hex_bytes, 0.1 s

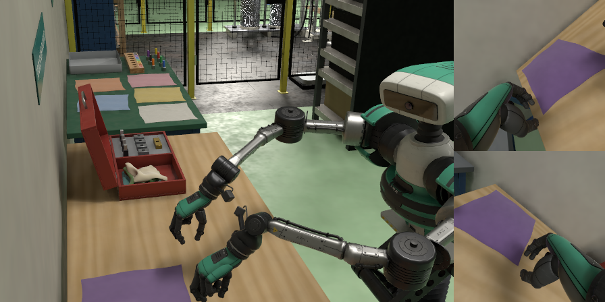R -85 844 1280, 0 100 0, -97 0 -25, 28, tips 15 25 125, 24 68 126, 6 68 125, -10 40 66, -21 39 59. L -16 845 1039, 0 100 1, 97 -1 23, 28, tips 15 -25 125, 24 -68 126, 6 -68 125, -10 -40 66, -21 -39 60. Base. Camera 951, 1 41 91, 100 -2 0

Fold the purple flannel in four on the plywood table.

804863888800800800B638008008008008008008008008008008008008008008008147A588B81A7FF7DAB4A8008008008008008008008008008008008008008008008007FC800
